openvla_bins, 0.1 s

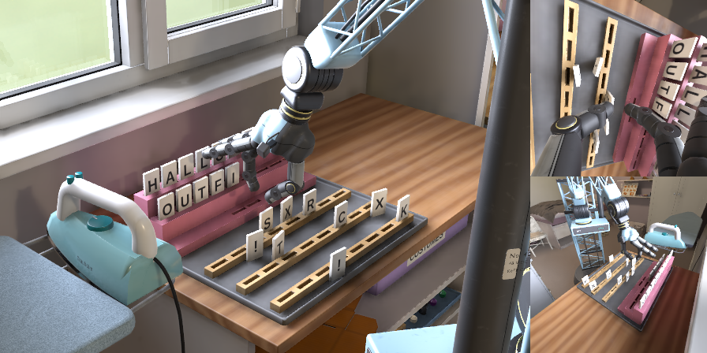R -2 22 1533, -31 76 57, -79 -54 29, 17, tips 0 -20 176, 30 127 155, 0 20 178, -30 127 155. Camera 823, 2 -90 -44

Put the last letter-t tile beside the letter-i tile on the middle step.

134 137 118 128 126 126 29 128 128 128 128 128 128 128 128 128 128 128 128
